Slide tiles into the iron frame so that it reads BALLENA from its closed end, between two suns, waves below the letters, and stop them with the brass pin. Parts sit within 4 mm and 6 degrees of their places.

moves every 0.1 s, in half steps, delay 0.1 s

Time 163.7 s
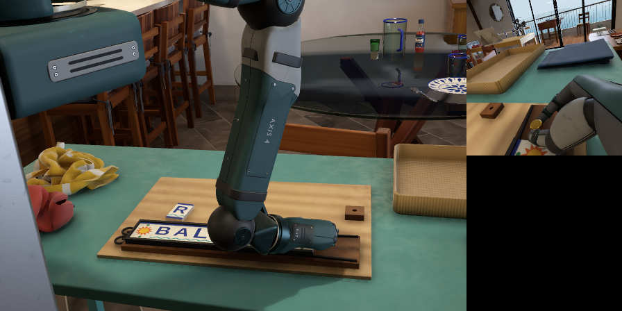C523 R528637465525558577595500469006t515532624i516560625m506544564e508524443

R500502500
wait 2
Rt500506498i501494498
Rt500503499i500497499
Rt500499500i500501500
Rt500497500i500503500
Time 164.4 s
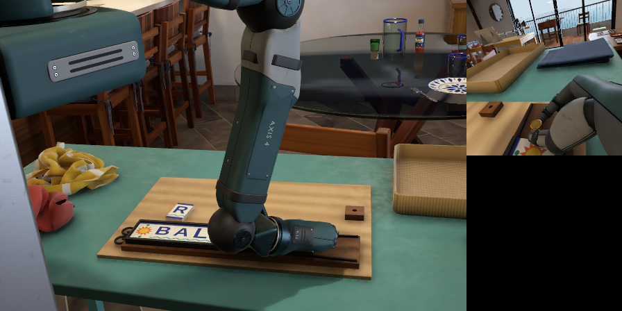C523 R528638465525558577595500469007t515531624i515561625m506544564e508524443

Rt500496500i499505500
Rt501490500i500511500m500500502
Rt500493500i499508500
Ri500505500m500499507
Rm500499507
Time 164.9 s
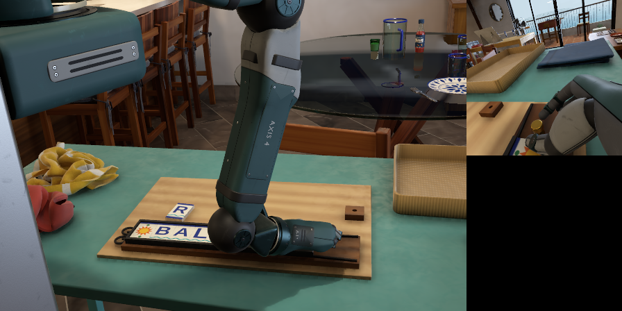C523 R528638465525558577595500469020t515523624i515571625m506544566e508524443

Rm500500506
Rm500500502
R500490500m500500502
R499474498
R499456494
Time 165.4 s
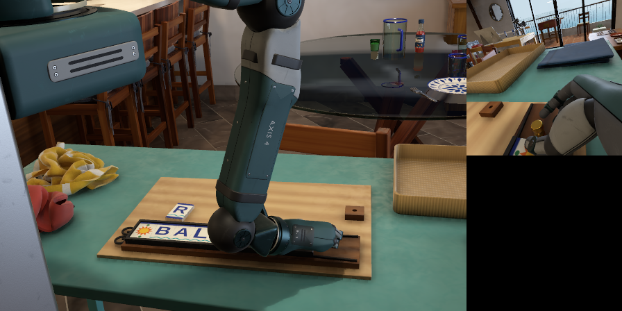C523 R528636465525558577595500469020t515522624i515571625m507543573e508522443

R496444488500502500500t500498500i500502500
R493442479500504500500t500497500i500504500
R489446470500506500500i500502500
R488450464502508499500t500494500i500506500
R488452464502508499500
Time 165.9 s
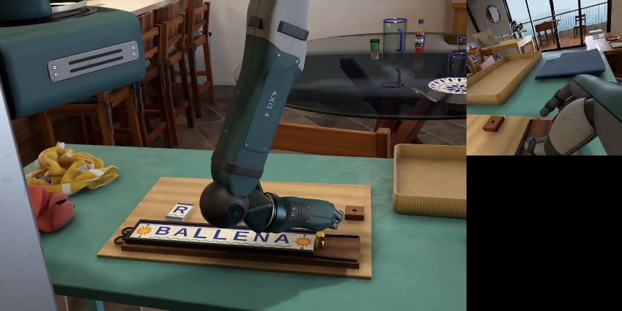C523 R526621459529559576594500465025t515519624i515575626m507543574e513510442

R489460470500506500500
R490470476500504500500
R495482487502504499500
hold
hold
